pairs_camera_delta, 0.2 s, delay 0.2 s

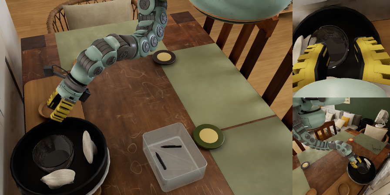R -275 39 886, -62 74 23, -39 -56 73, 37. Camera 871, 1 -70 -71

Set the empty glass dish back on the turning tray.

done
